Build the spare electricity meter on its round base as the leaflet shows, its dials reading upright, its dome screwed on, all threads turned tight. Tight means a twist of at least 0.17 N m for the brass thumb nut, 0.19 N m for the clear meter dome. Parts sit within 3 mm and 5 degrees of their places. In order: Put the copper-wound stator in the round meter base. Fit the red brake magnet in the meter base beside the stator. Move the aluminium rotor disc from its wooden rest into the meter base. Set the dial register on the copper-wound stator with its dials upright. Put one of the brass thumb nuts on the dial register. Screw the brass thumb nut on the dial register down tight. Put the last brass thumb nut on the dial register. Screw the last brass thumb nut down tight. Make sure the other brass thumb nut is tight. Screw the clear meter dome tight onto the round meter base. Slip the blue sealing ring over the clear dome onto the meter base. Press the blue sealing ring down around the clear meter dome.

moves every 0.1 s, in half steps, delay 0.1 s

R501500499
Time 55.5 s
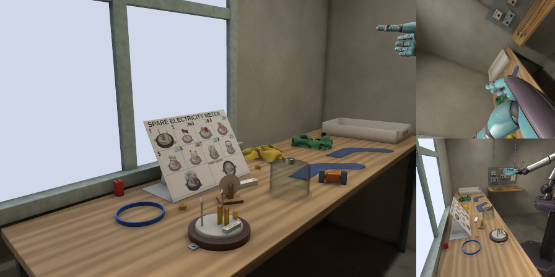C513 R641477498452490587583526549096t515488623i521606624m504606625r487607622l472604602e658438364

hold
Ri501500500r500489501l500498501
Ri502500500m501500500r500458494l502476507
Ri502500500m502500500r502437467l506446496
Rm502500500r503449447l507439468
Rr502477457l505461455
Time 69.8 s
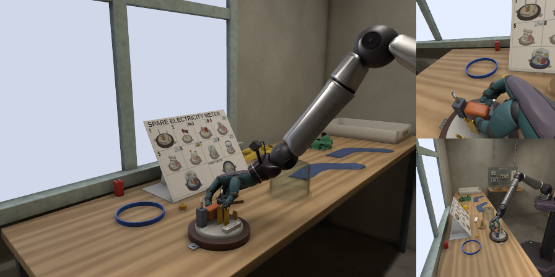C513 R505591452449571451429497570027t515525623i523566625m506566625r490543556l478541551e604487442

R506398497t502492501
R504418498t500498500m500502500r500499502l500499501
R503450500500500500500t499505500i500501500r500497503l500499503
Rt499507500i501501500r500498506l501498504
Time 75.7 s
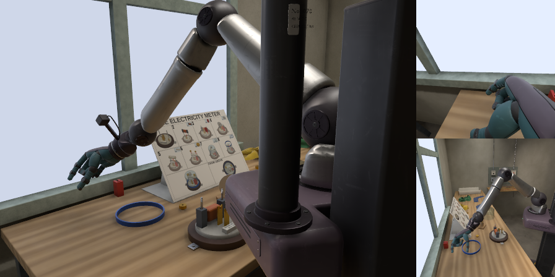C513 R408577462442572462443497582043t515508625i515587625m506543575r490541566l479539560e505474435

R521510580510572490500t500506500i500488500e399498362
R523512584510574490500t500503500i500495500
R523510584510576490500t500502500i500496500
R521510583508576488500
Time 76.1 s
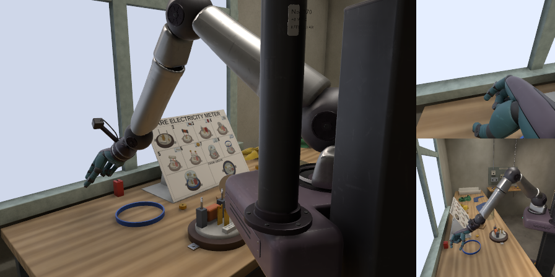C513 R412581476438577490479496598030t515516625i515577625m506543575r490541566l479539560e489475414

R518508583507576490500t500501500i500498500
R514508582505576489500t501512498i501487498m500500498r500500498l500500498
R511506579504574490500t500504500i500496500m500500499r500499500l501500500e416676370
R505506576502574489500t500499500i500502500m500500501e438688417
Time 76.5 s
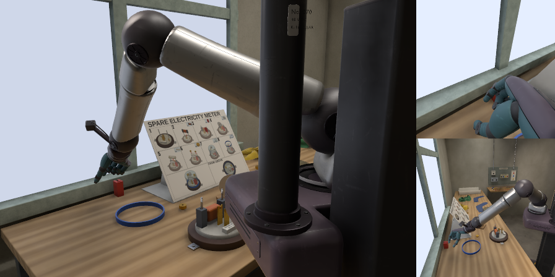C513 R416583492445582517521494598017t516524624i516569624m506543573r490540565l479539559e473494390

R507506578502574489500m500500501r500500501l500500501e462674473
R510512577501574487500
R513516577500572489500
R514524565500560489500
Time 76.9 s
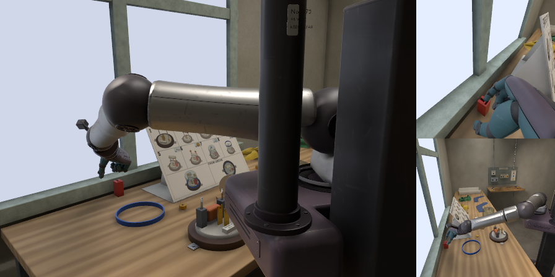C513 R417585506461585536557492582026t515518624i515575625m506543574r490540566l478539560e469520391

R514530546500544492500
R512526525500526494500
R507514510
hold
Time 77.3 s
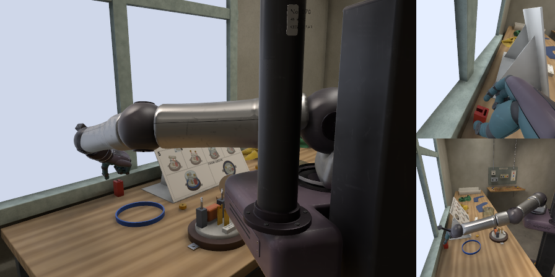C513 R419589512473586542572489569026t515518624i515575625m506543574r490540566l478539560e471529403

hold
hold
R510510507499502501500
R517526511t500507500i500495500
R519542512t500513500i500489500
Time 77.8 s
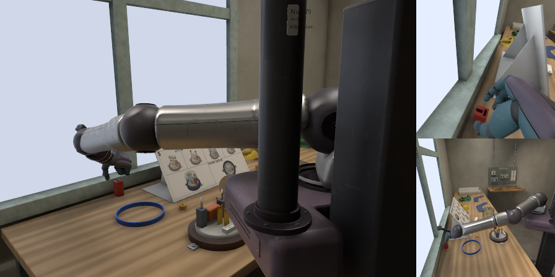C513 R419590513473586543573489568026t515518624i515575625m506543574r490540566l478539560e471530405

R513546507t500513500
R507536501t500511500i500489500
R503518500501500501500t500502500i500496500
Rt500508497i501491497m500500499r500500498l501500499
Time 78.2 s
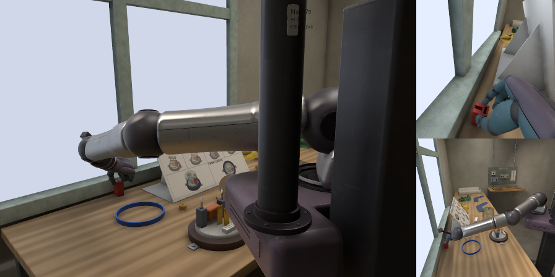C513 R421597514473586542573490568010t515530625i515565626m506543574r490540566l478539560e472533406

Rt501518493i503482493m500500497r500500497l501500497
Rt502524491i504477491
Rm500500497r500500497l501500497
Rt502524491i504477491m500500497r500500497
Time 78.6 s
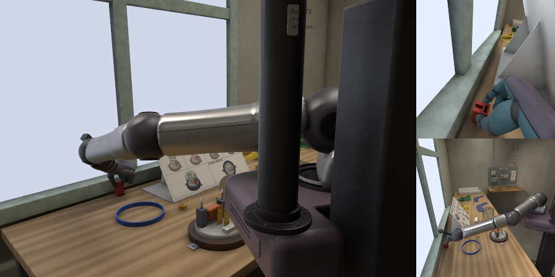C513 R421598514472586543573490568008t515531624i515564625m506543572r490540563l479539557e472534406

Rm500500497l500500498
Rm500500497r500500497l500500498
hold
Rm500500497r500501497l500501498
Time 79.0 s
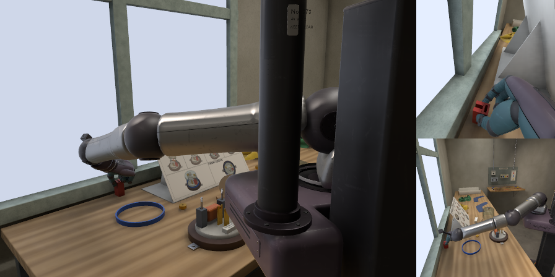C513 R421598514472586543573490568008t515531624i516564625m506543567r490540559l479539554e472534406

hold
R508488494500498500500m500500497r500501498l500501498
R518470489500492500500
R537456478500484500500
R558452464499476501500t503524491m500501499r500501499l500501499
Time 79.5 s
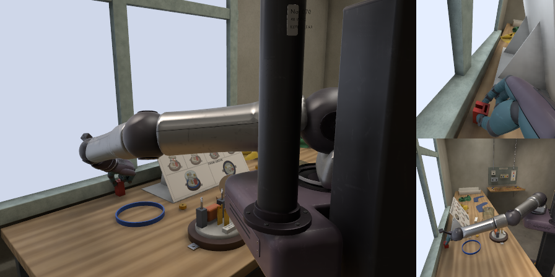C513 R422596513471586542571490569008t515531624i516564625m506544564r490541557l478541552e470530401

R578458452500468500500
R596460442500460500500
R615460432500452500500m500501499r499501499
R629458423500446500500
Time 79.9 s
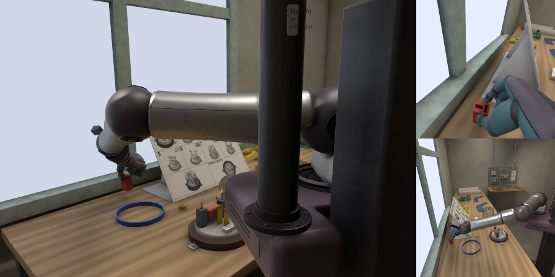C513 R433589506464586536557491581008t515531624i516564625m506544563r490542556l478542551e469511386

R637460418500444500500
R637460415500442500500
R633458413500440500500e629302602
R627454414500438500500e642334603
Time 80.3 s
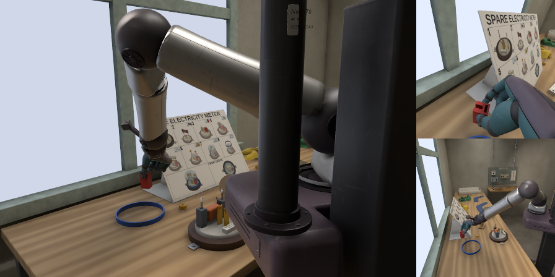C513 R455583493455586523530491595009t515531624i516564625m506545563r490542556l478542551e484475395

R626452412499438501500e646366593
R626452415499438501500
R627454416499440501500
R629454418497440500500
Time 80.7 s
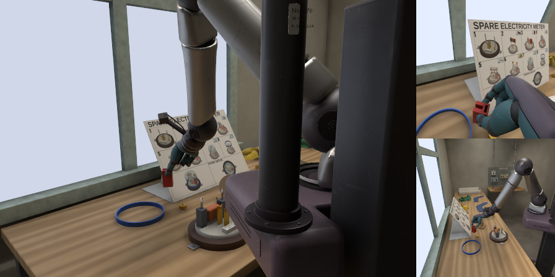C513 R475575479450586506496490599009t515531624i516564625m506545563r490542556l478542551e507455409

R632456418497440500500e627442537
R633456419496440502500e615454523
R633458419496440502500t504524491r500501500
R633466419496440499500
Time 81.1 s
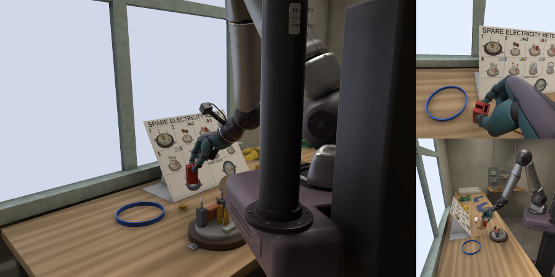C513 R495568465450586489463491592009t515531624i516564625m506545563r490542556l478542551e526446413

R633476419496442499500
R617514431496450499500
R586564452496464499500
R553594473
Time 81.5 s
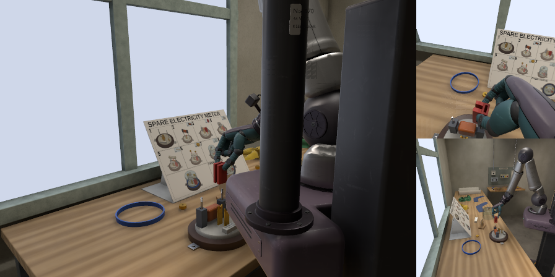C513 R514565452456586473436491577009t515531624i516564625m506545563r490543556l478542551e534447420

R528598491499490499500
R513570495
R507540498
hold
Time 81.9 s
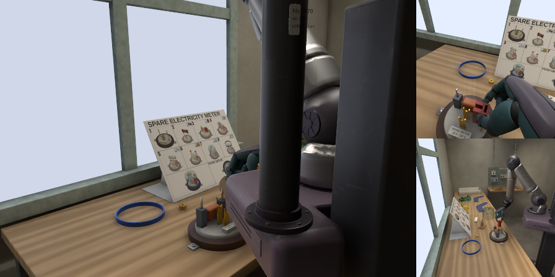C513 R519580449459586470431492572009t515531624i516564625m506545563r490543556l478542551e531459437

hold
hold
hold
hold
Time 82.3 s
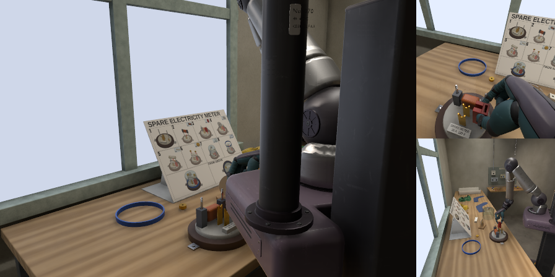C513 R519581450459586470431492572009t515531624i516564625m506545563r490543556l478542551e531459437

hold
R501502499499500501500
R500504500497500503500e495514511
hold
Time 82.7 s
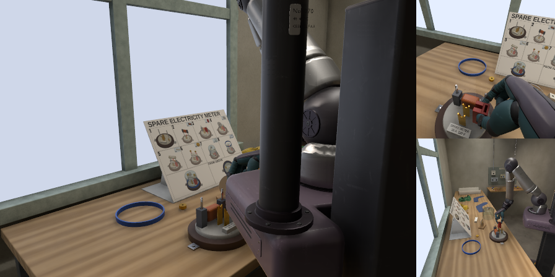C513 R519581450458586469431492572009t515531624i516564625m506545563r490543556l478542551e531460438

R500502500497500503500
hold
hold
hold
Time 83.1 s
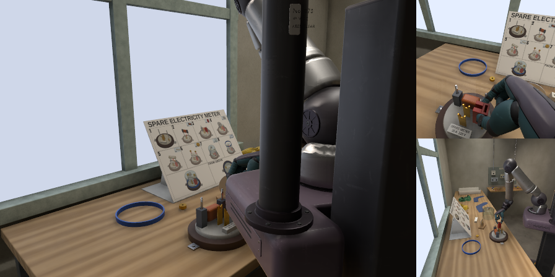C513 R519582450457585468431493572009t515531624i516564625m506545563r490543556l478542551e530461439

R503502497
R501504496
R501508496
R501512499
R501518499499500499500
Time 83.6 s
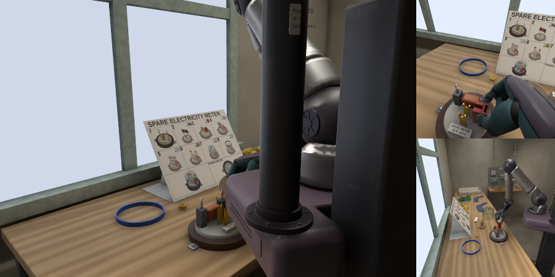C513 R519583449457585468431493572009t515531624i516564625m506545563r490543556l478542551e530462440

R501520499
R501516499
hold
hold
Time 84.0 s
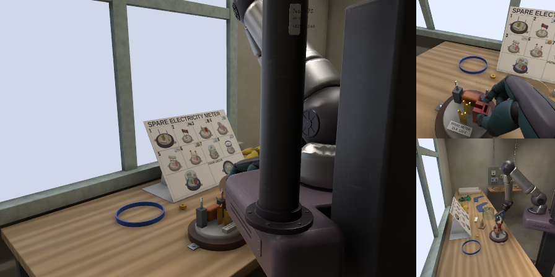C513 R519586449458585468431494572009t515531624i516564625m506545563r490543556l478542551e529465443

hold
hold
R503508500
R503518500500502503500t504524491
R503524500
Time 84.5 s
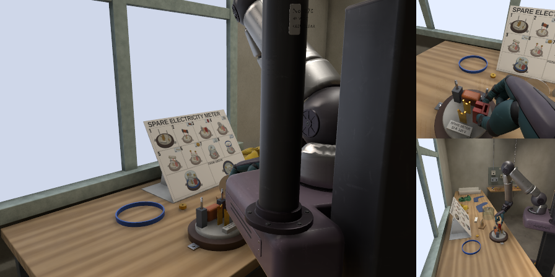C513 R519587449458585468431494572009t515531624i516564625m506545563r490543556l478542551e529466444

R503524500t503518494i502482494
R501516499t501506498i501494498
Rt499499500i500501500
Rt500497500i501503500
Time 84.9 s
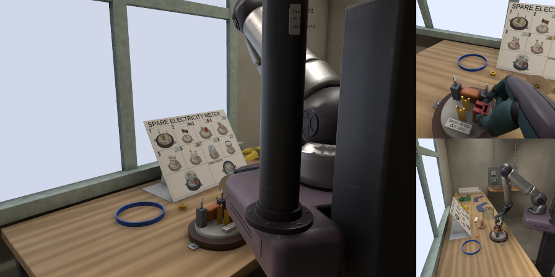C513 R519590450457584468432493573010t516530624i515565625m506545562r490543556l478542551e530470447

Ri500503500
hold
R501496499t500497500m500500501r500500501l500500501
R501482499m500499505r500498503l501498503
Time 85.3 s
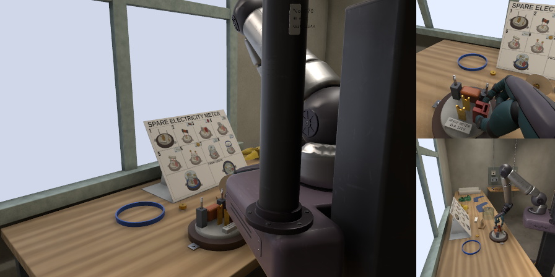C513 R519590450457584468432493573014t516527624i516568625m506545563r490543556l478542551e530470447

R501464499m500498507r500497504l501498505
R501442499t499499500m500498508r500498506l500499503
R503430497m500500506r500499504l500500502
R501430499m500500504l500500502e506436432
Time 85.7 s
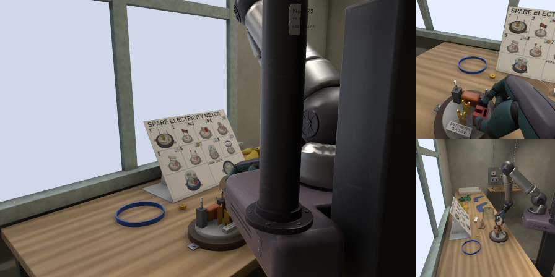C513 R519583450457584468432493573015t515525624i516568625m507543571r490540562l478540555e531462440

R501442499r500500502
R501464499m500500502r500500502
R501482499r500500502l501500502
Rr500500502
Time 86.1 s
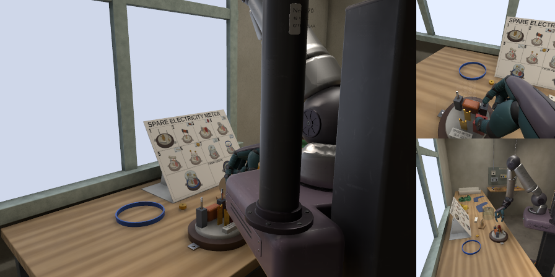C513 R519576450457584468432493573016t515525624i516568625m507543574r490540565l478540558e531456433

hold
Rl500500501
hold
B500497502
B501490509
B503480519
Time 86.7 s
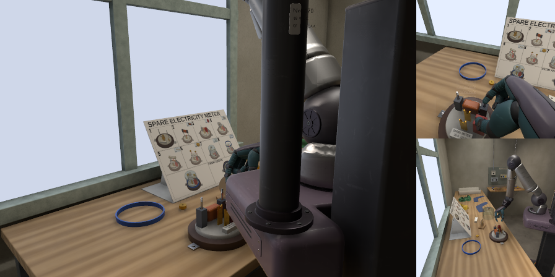C513 R519575450457584468432493573016t515525624i516568625m507543574r490540566l478540559e532455433

B506469530
B508459539
B510450547
B511443554
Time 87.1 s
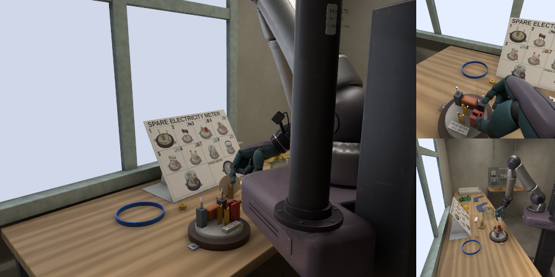C513 R525575451460584464425493566016t515525624i516568625m507543574r490540566l478540559e541455437

B512438559
B513435562
B514433564
B515433564
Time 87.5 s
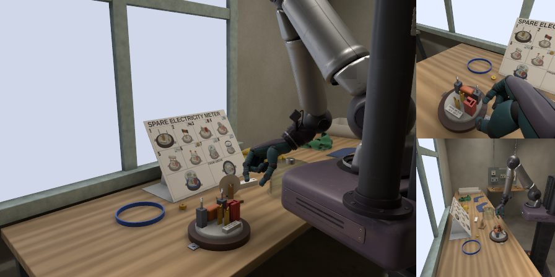C513 R535575455467584458415493552016t515525624i516568625m507543574r490540566l478540559e554455444

B514435563
B513438559
B511444554
B510450548
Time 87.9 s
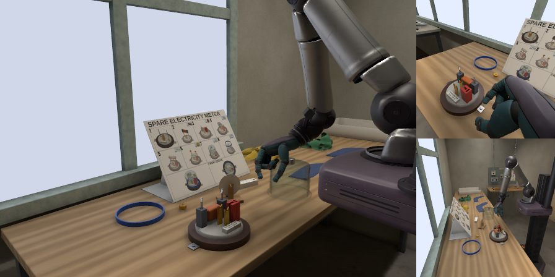C513 R545575462475584452407493536016t515525624i516568625m507543574r490540566l478540559e565455453

B508458540
B506468531
B503478521
B502489511
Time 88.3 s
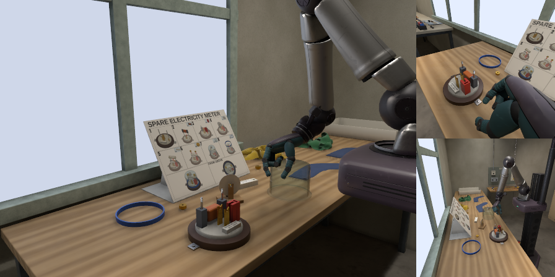C513 R551575467480584450404493525016t515525624i516568625m507543574r490540566l478540559e570455459

hold
hold
hold
hold
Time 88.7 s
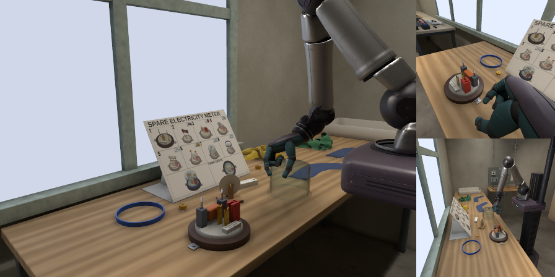C513 R550575467481584450403493524016t515525624i516568625m507543574r490540566l478540559e570455460

hold
R493500510500510500500t500504500i499497500
R480500522501522499500
R465500538500538497500t500504500
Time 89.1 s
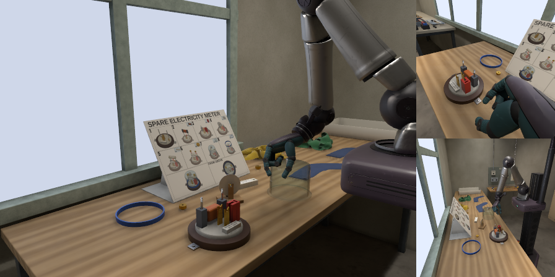C513 R550575468480584450404493527013t515527624i515567625m507543574r490540566l478540559e570455460

R454500550501550496500t500499500i501500500
R445502558501560496500t501511497i502489497m500500499r500500499l501500499
R438502563501566496500t500501500i500497500m499500500r500501500l501499500
R436502566500568494500t501512497i501489497m500500499r500500499l500500499
